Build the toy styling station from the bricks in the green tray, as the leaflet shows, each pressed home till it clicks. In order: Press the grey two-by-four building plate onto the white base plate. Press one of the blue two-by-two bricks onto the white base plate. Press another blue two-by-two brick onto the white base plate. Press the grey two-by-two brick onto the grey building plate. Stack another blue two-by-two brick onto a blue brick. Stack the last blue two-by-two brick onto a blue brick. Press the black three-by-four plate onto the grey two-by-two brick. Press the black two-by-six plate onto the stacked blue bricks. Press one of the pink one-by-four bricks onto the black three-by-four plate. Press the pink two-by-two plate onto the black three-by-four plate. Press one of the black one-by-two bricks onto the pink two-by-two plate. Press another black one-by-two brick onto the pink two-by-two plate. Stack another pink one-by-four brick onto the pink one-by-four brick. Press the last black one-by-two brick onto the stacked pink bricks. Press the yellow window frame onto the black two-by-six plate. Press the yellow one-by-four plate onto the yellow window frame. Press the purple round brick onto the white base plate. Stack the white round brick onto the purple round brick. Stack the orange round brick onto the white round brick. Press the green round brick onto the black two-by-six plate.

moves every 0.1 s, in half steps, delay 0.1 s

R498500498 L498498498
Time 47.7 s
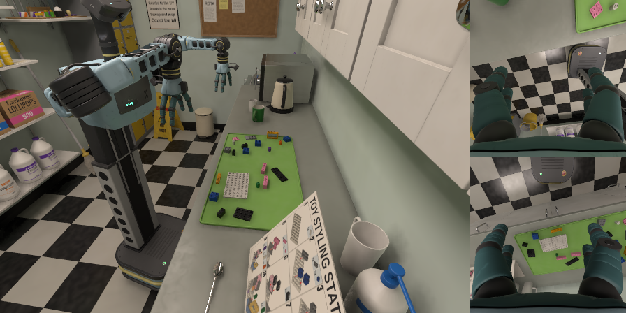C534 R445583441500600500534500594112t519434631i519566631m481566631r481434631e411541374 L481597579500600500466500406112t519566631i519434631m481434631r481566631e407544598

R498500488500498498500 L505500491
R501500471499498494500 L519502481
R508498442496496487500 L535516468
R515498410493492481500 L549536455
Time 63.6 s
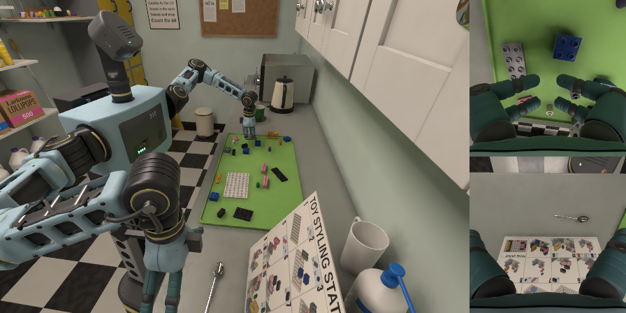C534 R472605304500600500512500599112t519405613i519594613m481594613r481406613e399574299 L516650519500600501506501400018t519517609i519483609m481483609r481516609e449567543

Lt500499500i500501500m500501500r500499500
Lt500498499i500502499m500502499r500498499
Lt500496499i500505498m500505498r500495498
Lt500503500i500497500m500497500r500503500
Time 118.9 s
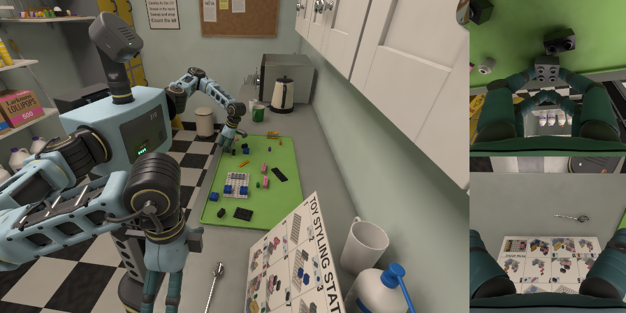C534 R472605304500600500512500599112t519405613i519594613m481594613r481406613e399574299 L484652499471595510468500405025t519520630i519478631m481495625r481506625e447577544

L506442464500496500500
L514444429500492502500
L525460389500486502500
L530480364500484502500
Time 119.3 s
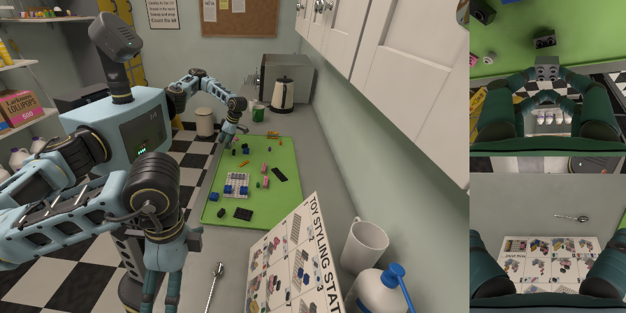C534 R472605304500600500512500599112t519405613i519594613m481594613r481406613e399574299 L486642490471595509472500404025t519520630i519478631m481495626r481505626e454579543

L533492350500482500500
L533498346500480500500e641528418
L531498344498480500500e630526403
L529502351498482500500e614518399
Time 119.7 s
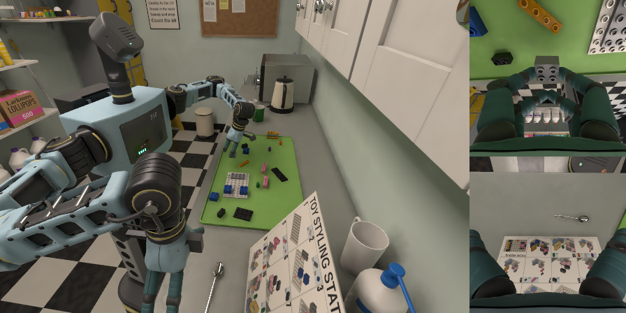C534 R472605304500600500512500599112t519405613i519594613m481594613r481406613e399574299 L492641464469595506482501402025t519520630i519478631m481495626r481505626e478585530

L526508365498484500500e592522403
L520518395498486498500
L512528433
L504528468
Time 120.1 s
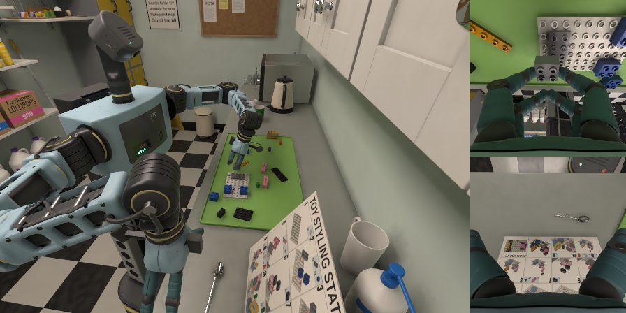C534 R472605304500600500512500599112t519405613i519594613m481594613r481406613e399574299 L496644444469595504490501401025t519520630i519478631m481495626r481505626e491588516

L501520490
hold
Lt499479492i501534484
Li501534484
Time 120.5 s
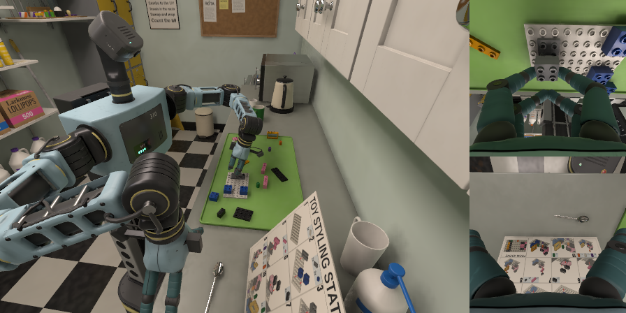C534 R472605304500600500512500599112t519405613i519594613m481594613r481406613e399574299 L497646443469595503490500400025t519520630i519478631m481495626r481505626e491589514

Li501534484
Li501534483
L500504500502502500500i501534483
L502508498504504500500i501534483
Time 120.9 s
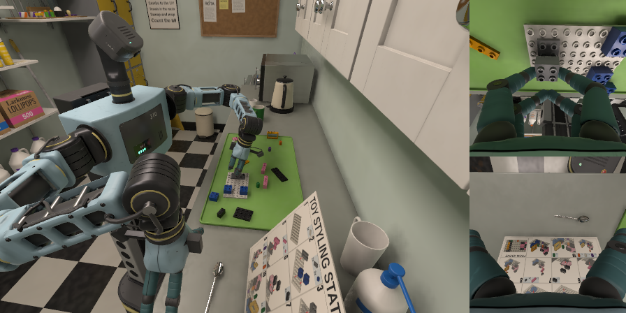C534 R472605304500600500512500599112t519405613i519594613m481594613r481406613e399574299 L497646443469595503490500400025t518520630i519478631m481495626r481505626e491589514

L502510498i501534483
L500508498i501534483
L496506500i501534483
L494506502500500500500i501534483
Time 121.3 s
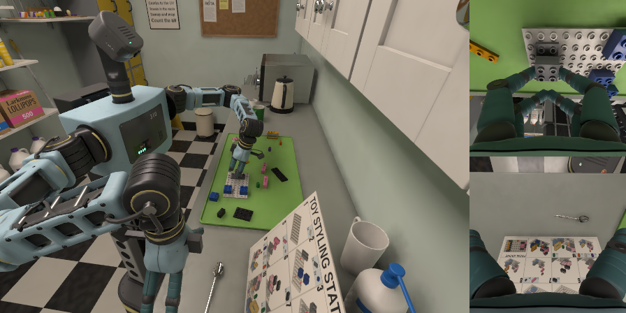C534 R472605304500600500512500599112t519405613i519594613m481594613r481406613e399574299 L497648442469595505489502401025t518520630i519478631m481495626r481505626e492590513

L494508504i501534483
L498510504i501534483
L498514502i501534483
L498516502i501534483
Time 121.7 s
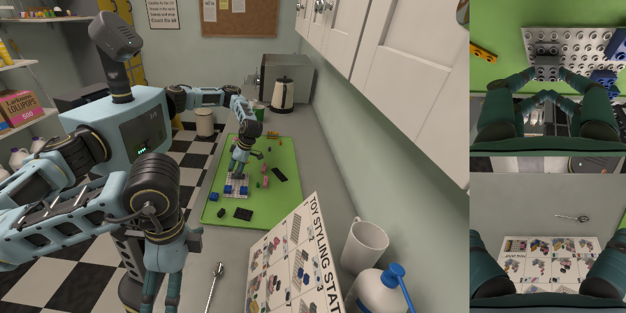C534 R472605304500600500512500599112t519405613i519594613m481594613r481406613e399574299 L497649443469595505489502401025t518519630i519478631m481495626r481505626e492590513

L498516502i501534483
Li501534483
Li501534483
Li501534483
Li501534483
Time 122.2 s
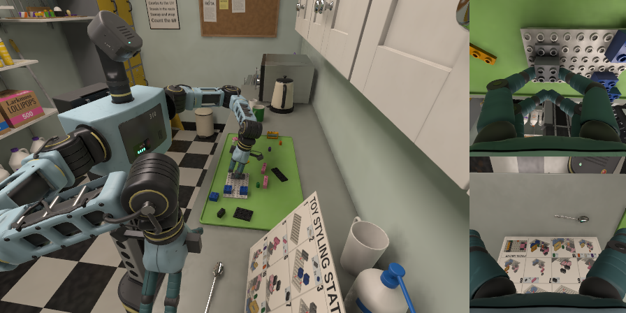C534 R472605304500600500512500599112t519405613i519594613m481594613r481406613e399574299 L497650442470595505489502401025t518519630i519478631m481495626r481505626e492590513

Li501534483
L498508504t500489497i501518494m500508497r500492497
L498502504t501500500i500499500m500501500r500501500
L498500504t500502500i500498500m500498500r500502500
L498500504t500504500i500496500m500496500r500504500
L498498504t500509500i500492500m500485502r500514502
L498494502t500511501i500492500m500482504r500517504
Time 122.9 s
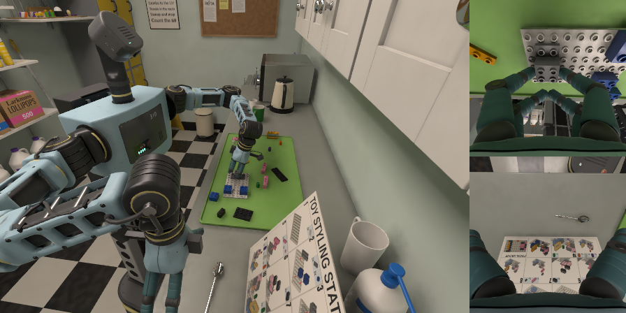C534 R472605304500600500512500599112t519405613i519594613m481594613r481406613e399574299 L497650443469595505489502401031t518522630i519476631m481493627r481508626e492590513

L498480502t500507501i500496500m500483504r500517504
L498460502t500501501m500488503r500512503
L504448526t500498500i500501500m500493501
L512450567498502496500r500504501
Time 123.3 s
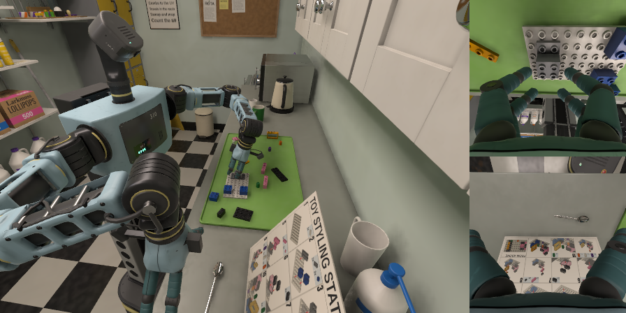C534 R472605304500600500512500599112t519405613i519594613m481594613r481406613e399574299 L497647443469595505489502401046t518531631i519470631m481475631r481525630e492590513

L519464613498502492500m500497500
L527480646497504488500
L531492662499504488500r500501500
L530498666499504488500
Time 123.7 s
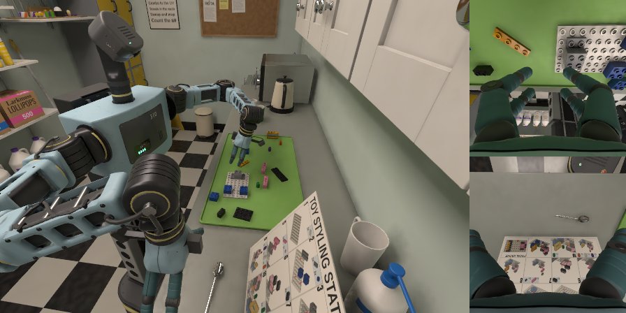C534 R472605304500600500512500599112t519405613i519594613m481594613r481406613e399574299 L500640458473596504488501401043t518529631i519470631m481471631r481529631e483585525

L529502660499504488500
L527506648499502488500
L521514621499502490500
L515524585
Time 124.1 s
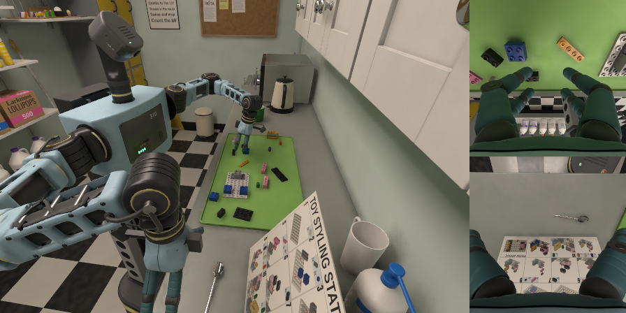C534 R472605304500600500512500599112t519405613i519594613m481594613r481406613e399574299 L505640484480598502486499401043t518529631i519470631m481471631r481529631e464581539

L509526551
L505518522502502498500
hold
L498500502
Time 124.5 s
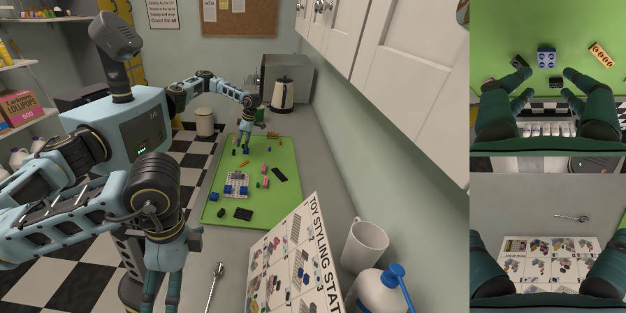C534 R472605304500600500512500599112t519405613i519594613m481594613r481406613e399574299 L508644496482598502485499401043t518529631i519470631m481470631r481529631e458579541

hold
hold
L498508500500498500500
L498518500
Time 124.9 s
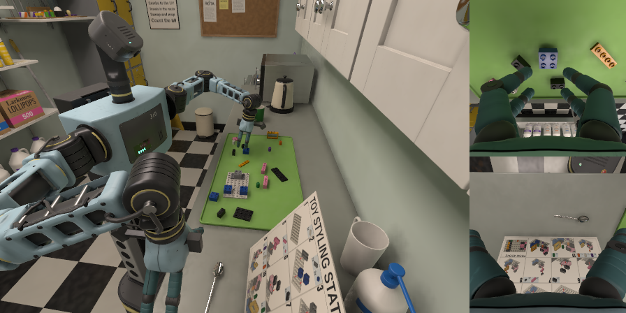C534 R472605304500600500512500599112t519405613i519594613m481594613r481406613e399574299 L508644496483598503485500401043t518529631i519470631m481470631r481529631e458579542

L498532500
L498538500
L498538500
L496530502
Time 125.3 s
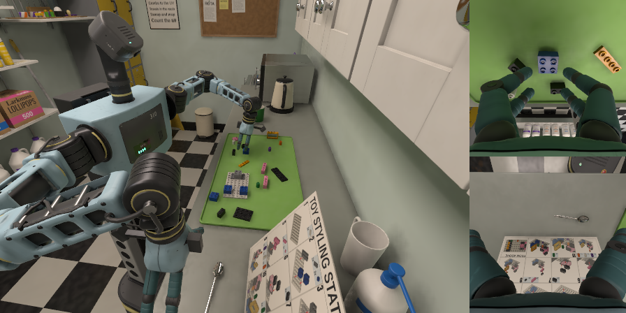C534 R472605304500600500512500599112t519405613i519594613m481594613r481406613e399574299 L508649496482598502486500401043t518529631i519470631m481470631r481529631e458580541

hold
L498508502
L498502500
hold
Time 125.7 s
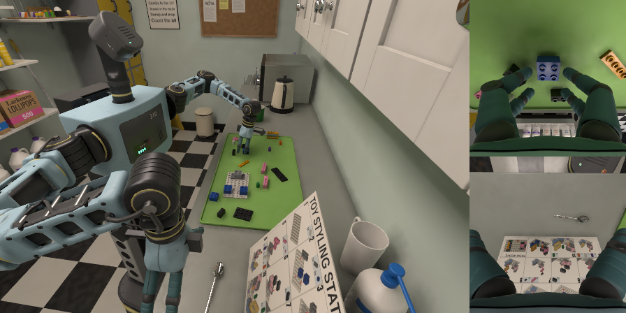C534 R472605304500600500512500599112t519405613i519594613m481594613r481406613e399574299 L508652496482598502486500401043t518529631i519470631m481470631r481529631e459580541

hold
hold
Lt500488500i500512500m500511500r500488500
Lm500512500
Lt500488500i500512500m500512500r500488500
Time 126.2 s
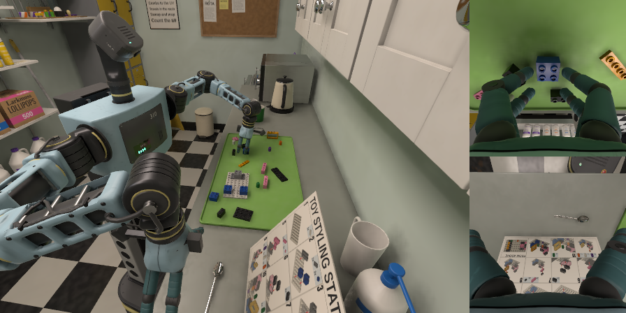C534 R472605304500600500512500599112t519405613i519594613m481594613r481406613e399574299 L508653496483598502486500401029t518522631i519477631m481477631r481522631e459580541

Lt501500500i500500499m500505500r500494500
Lt500500499i500500499m500505500r500495500
Lt500494498i500509498m500505499r500495498
Lt500485495i500521493m500516493r500483493
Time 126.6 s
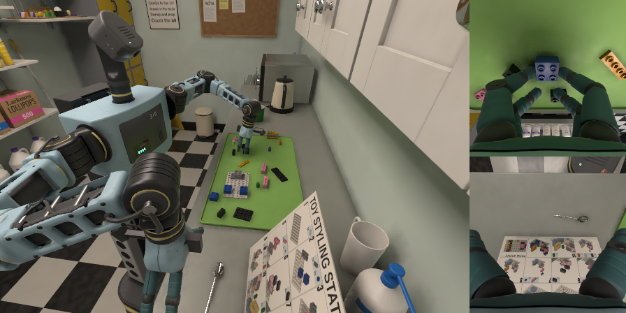C534 R472605304500600500512500599112t519405613i519594613m481594613r481406613e399574299 L508653496483598502486500401029t519521631i519476631m481484631r481515631e459580541

Lt500478491i500532486m500525486r500474486
L498490500t500477490i500535483m500525485r500474485
L498474498m500518489r500482489
L497456480500512500500m500517491
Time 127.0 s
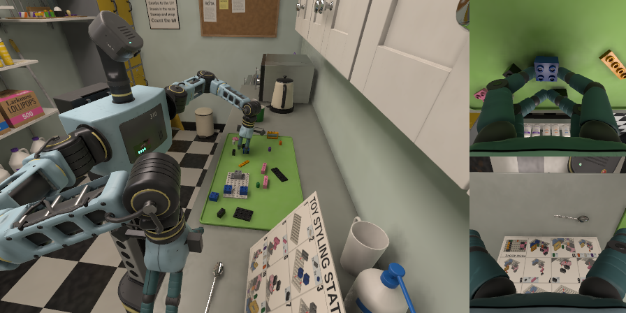C534 R472605304500600500512500599112t519405613i519594613m481594613r481406613e399574299 L508652496483598503486500401025t519519630i519478631m481494626r481505626e459580541

L497440452500528500500r500483490
L497438416500550500500
L499446382500570500500
L498462356500584500500e612522434
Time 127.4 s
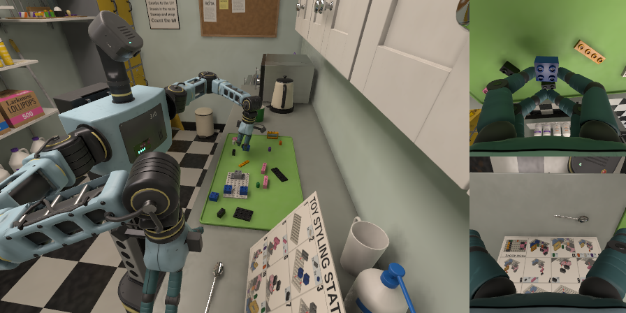C534 R472605304500600500512500599112t519405613i519594613m481594613r481406613e399574299 L508643487484598506468500405025t518519630i519478631m481494627r481505627e462581540

L497476344500592500500e623518413
L495486339500594500500e622514393
L495492339498596500500e613518378
L493496339498596500500e602514366
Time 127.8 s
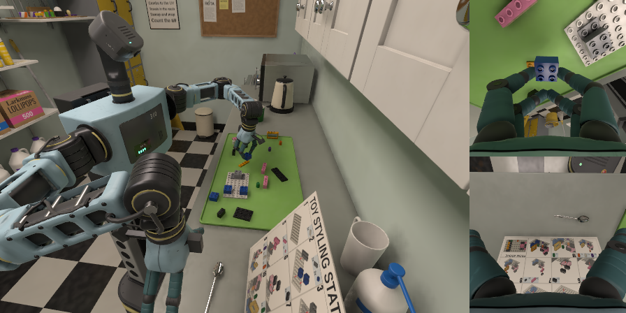C534 R472605304500600500512500599112t519405613i519594613m481594613r481406613e399574299 L508639458490598515420501440025t518519630i519477631m481494627r481505627e487585521

L493500339498596500500e586514359
L495504347498590500500
L496508360498582500500
L494518391498564500500
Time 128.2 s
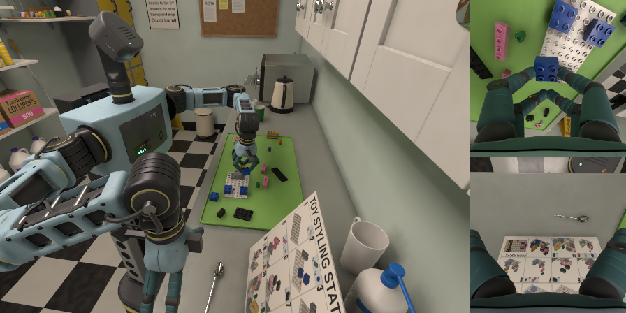C534 R472605304500600500512500599112t519405613i519594613m481594613r481406613e399574299 L507639431498598518401500490025t518519630i519477631m481494627r481505627e500587498

L496528432496542500500
L498530468496522500500
hold
hold
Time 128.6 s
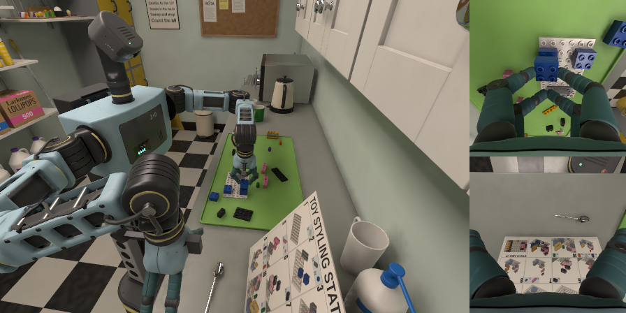C534 R472605304500600500512500599112t519405613i519594613m481594613r481406613e399574299 L507643422501598518400499509025t518519630i519477631m481494627r481505627e501589489

hold
hold
L498500502
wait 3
L498500504t500479492i501535483m500517490
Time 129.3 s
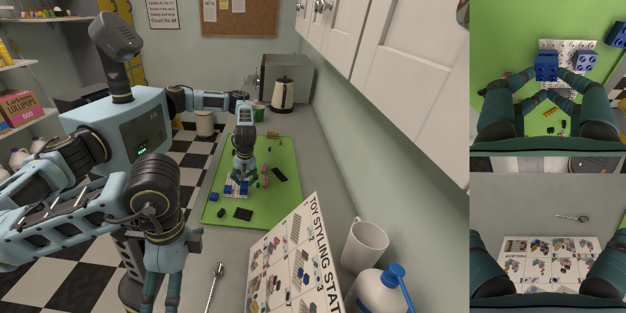C534 R472605304500600500512500599112t519405613i519594613m481594613r481406613e399574299 L507643422501599517400500509025t518519630i519477631m481494627r481505627e501589489

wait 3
L498502502500502496500
L496506502500502494500
L494508502t500480492i501534484m500516491r500484491
L496506502
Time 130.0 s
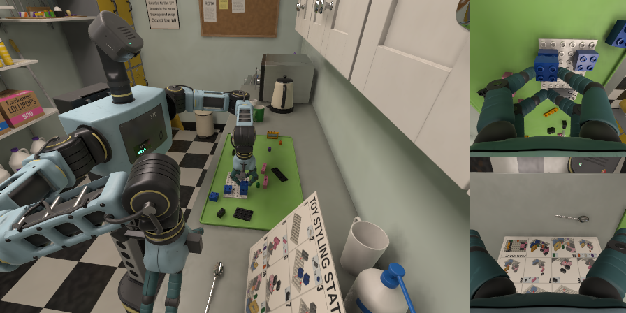C534 R472605304500600500512500599112t519405613i519594613m481594613r481406613e399574299 L507644422503598517401502510025t518519631i519478631m481494627r481505627e501589490

L498506504
L498506506
L498508506
L498510504
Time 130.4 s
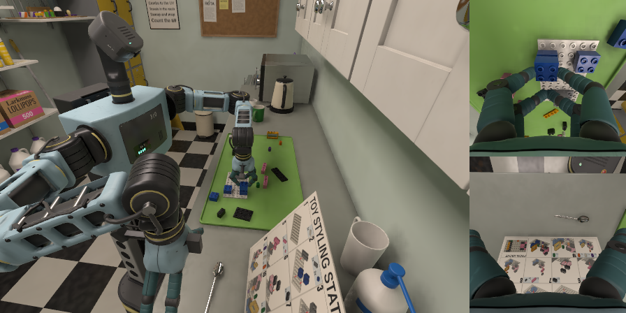C534 R472605304500600500512500599112t519405613i519594613m481594613r481406613e399574299 L507645423504598517401502510025t518519631i519477631m481494627r481505627e501589490

L498512504
L498516504
L498516504
hold
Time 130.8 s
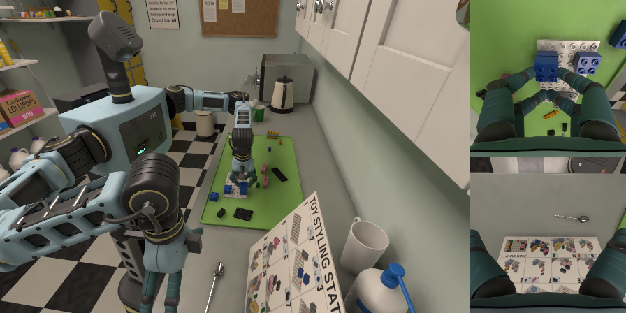C534 R472605304500600500512500599112t519405613i519594613m481594613r481406613e399574299 L507647423504599517401503510025t518519630i519477631m481494627r481505627e501590490

hold
L500506504t500485495i501527489m500512493r500488493
L500502504t500495499i500510498m500504498r500496498
L500500504t500501500i500499500m500499500r500501500
L500500504t500503500i500497500m500497500r500503500
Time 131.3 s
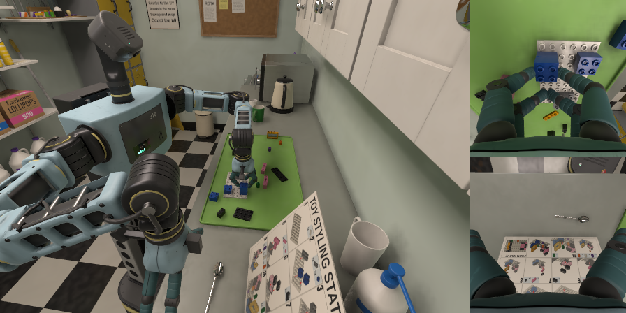C534 R472605304500600500512500599112t519405613i519594613m481594613r481406613e399574299 L507647423504599516401502510027t518519631i519477632m481494627r481505627e501590490

L500498504t500505499i500495499m500495500r500505500
L498492504t500511500i500490500m500483503r500518503
L496474502500496500500t500511500i500492499m500482503r500519503
L488458499500488500500t500505501i500498500m500484503r500517503
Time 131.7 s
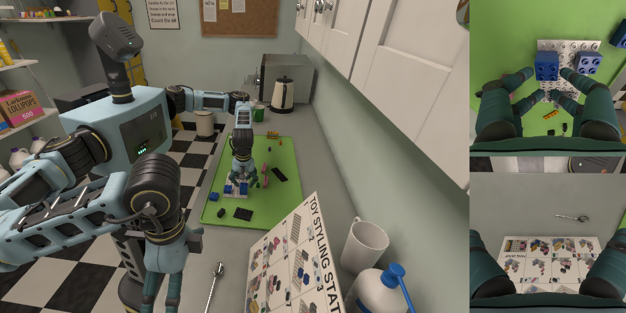C534 R472605304500600500512500599112t519405613i519594613m481594613r481406613e399574299 L507646423504598517401502510041t518527631i519470631m481485628r481515628e501590490

L470452492500466500500m500490502r500510502
L453458485500442500500r500506501e505472478
L435472480500420502500m500497501e506476474
L425484478500406502500i500501500e505482478
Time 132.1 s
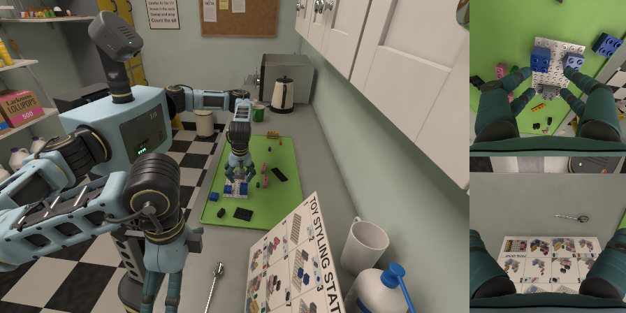C534 R472605304500600500512500599112t519405613i519594613m481594613r481406613e399573299 L500638420499598517402502482044t518530631i519470631m481472631r481528631e502586488

L419494477500400502500
L417498475500398502500m500499500
L417500475498398502500
L419504477498400502500
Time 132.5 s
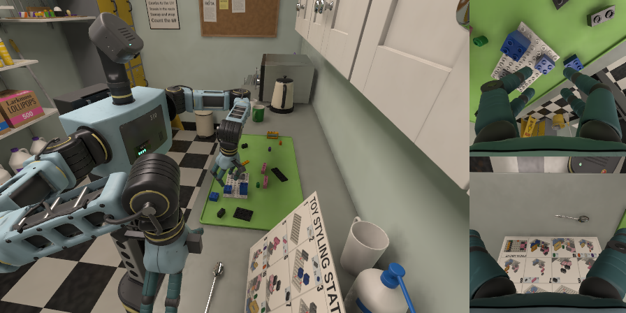C534 R472605304500600500512500599112t519405613i519594613m481594613r481406613e399574299 L486638416489599513428502430044t518530631i519470631m481471631r481529631e502586484

L425512480498408502500
L435522484498420502500
L453532489498442502500
L470534494498464502500
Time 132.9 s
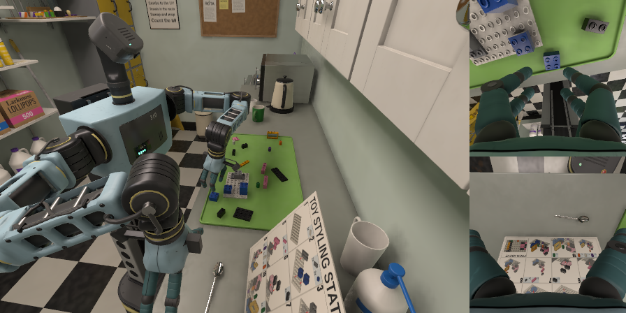C534 R472605304500600500512500599112t519405613i519594613m481594613r481406613e399574299 L475641412484599506469501405044t518530631i519470631m481470631r481529631e502589483

L486526497
hold
L498504502500498500500
hold
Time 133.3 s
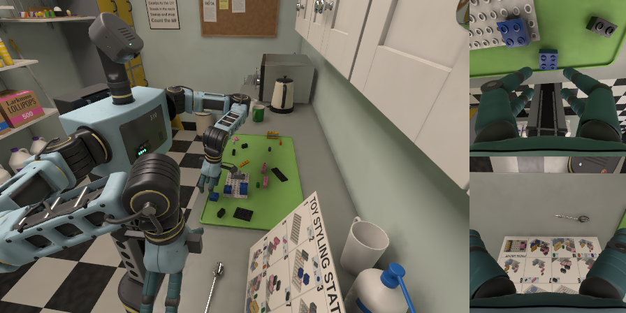C534 R472605304500600500512500599112t519405613i519594613m481594613r481406613e399574299 L473644412483599504476500403044t518530631i519470631m481470631r481529631e502591483

hold
hold
L498508502
L498518502
L496530504
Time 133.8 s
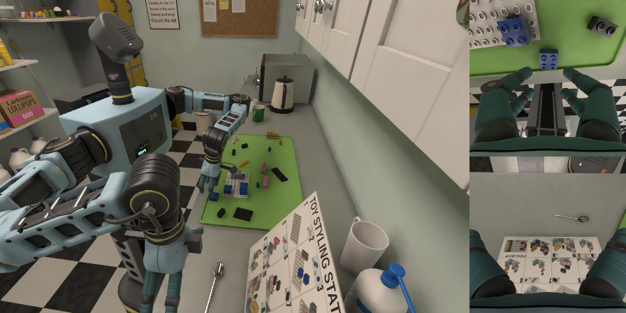C534 R472605304500600500512500599112t519405613i519594613m481594613r481406613e399574299 L473644412483599505477501403044t518530631i519470631m481470631r481529631e502591483

L498538504
L498538502498502500500
L498530502
L498518502
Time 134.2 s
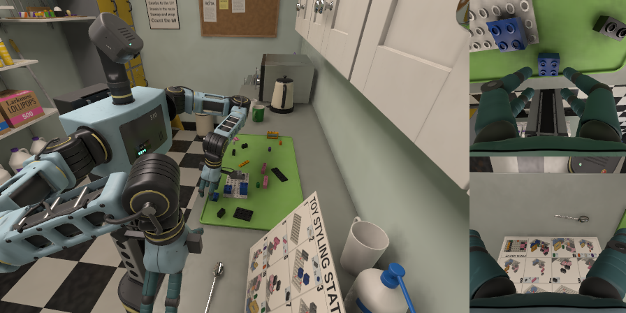C534 R472605304500600500512500599112t519405613i519594613m481594613r481406613e399574299 L473651412483598505476500403044t518530631i519470631m481470631r481529631e502594483

hold
hold
hold
Lt500494500i500506500m500506500r500494500
Lt500488500i500512500m500512500r500488500
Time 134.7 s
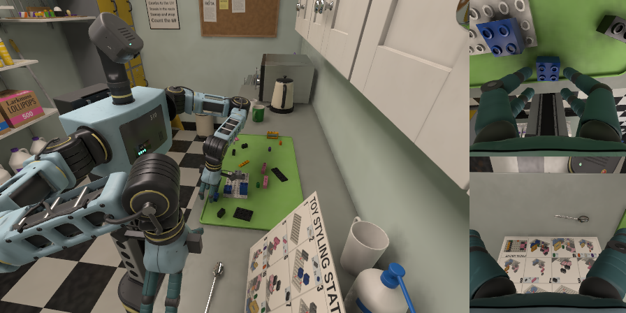C534 R472605304500600500512500599112t519405613i519594613m481594613r481406613e399574299 L473653412483598504476500403044t518530631i519470631m481470631r481529631e502594483

Lt500488500i500512500m500512500
Li500512500m500511500r500489500
Lt500495498i500509497m500507498r500494498
Lt500487494i500521491m500516492r500484493
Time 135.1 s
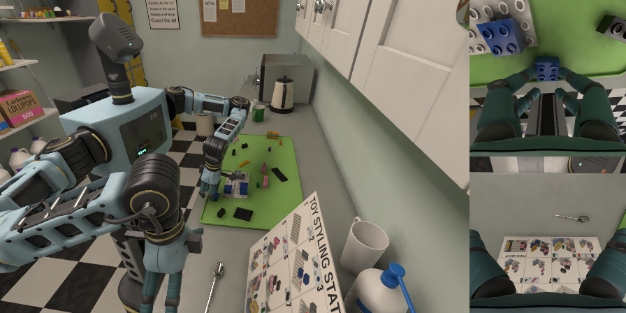C534 R472605304500600500512500599112t519405613i519594613m481594613r481406613e399574299 L473652412483599504476500403028t518521632i519478632m481483631r481517631e502594483

L500498504t500480490i500531484m500524486r500476487
L500484504t500480491
L502466504500498500500t500477491i500533484m500516492r500484491
L515440513500494500500r500485492
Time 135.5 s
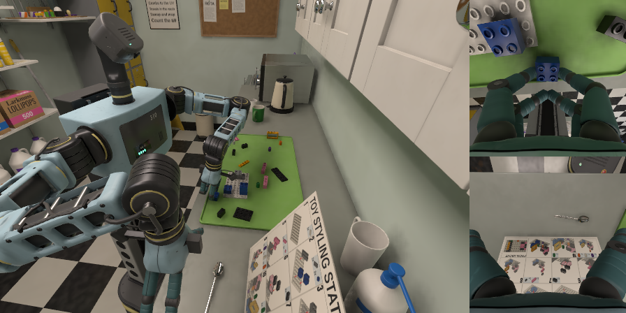C534 R472605304500600500512500599112t519405613i519594613m481594613r481406613e399574299 L473652412483598504476500403025t518520630i519479631m481495625r481506626e502594484

L535424524500488500500
L560436540500480500500
L573464548500476500500
L562502542502480500500
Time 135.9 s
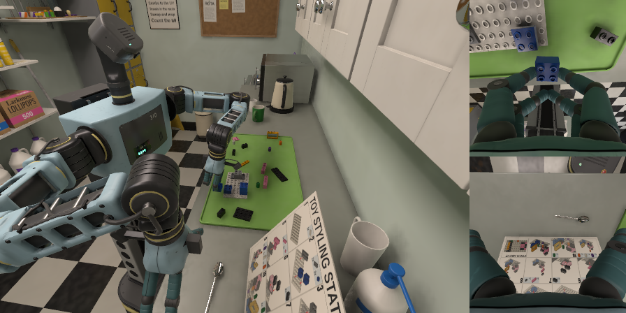C534 R472605304500600500512500599112t519405613i519594613m481594613r481406613e399574299 L480640416483599502483500401025t518520630i519479631m481495626r481506626e501589492

L537524526502488500500
L513526511
L502514504500498500500
hold
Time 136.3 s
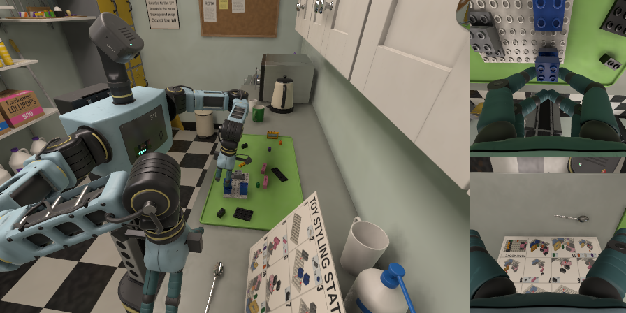C534 R472605304500600500512500599112t519405613i519594613m481594613r481406613e399574299 L486643420483598502490500400025t518520630i519479631m481495626r481506626e500590495

hold
hold
L500504500502500500500
L500508498504502500500
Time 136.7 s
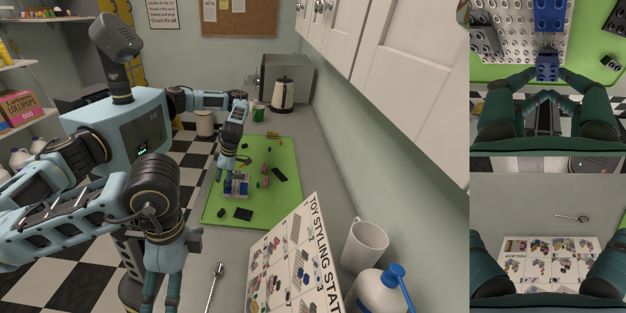C534 R472605304500600500512500599112t519405613i519594613m481594613r481406613e399574299 L486643420483598502491500400025t518520630i519479631m481495626r481506626e500590496

L500510498
hold
L498506502502500500500
L496506504
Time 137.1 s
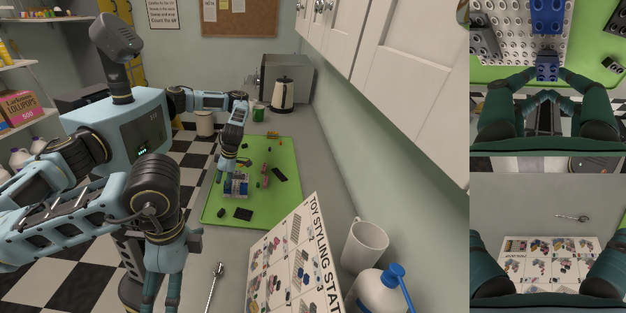C534 R472605304500600500512500599112t519405613i519594613m481594613r481406613e399574299 L486645419482598504490502401025t518520630i519479631m481495626r481506626e500590494

L496508504
L498510504t500479491i500534483
L498514504
L500516504
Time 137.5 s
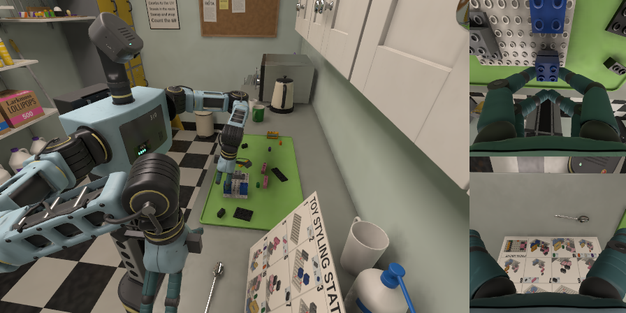C534 R472605304500600500512500599112t519405613i519594613m481594613r481406613e399574299 L486646420482598504490503401025t518520630i519479631m481495626r481506626e500591494

L500516504
hold
hold
hold
